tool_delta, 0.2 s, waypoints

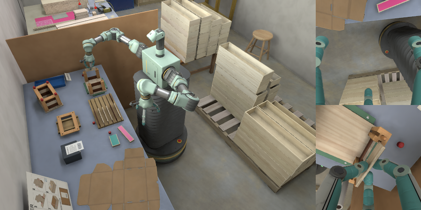R -613 1301 1740, -11 99 -1, -41 -3 91, 11, tips 0 -9 146, 13 8 147, -14 8 146. L -72 1125 1020, 0 100 0, -76 0 65, 142, tips 0 82 147, 71 -41 147, -71 -41 147. Base. Camera 1444, 0 72 70, 100 0 0

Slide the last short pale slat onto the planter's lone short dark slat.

R499499534501494500489t500510495i497493498m502493498 L500500500500501501500 B500500500
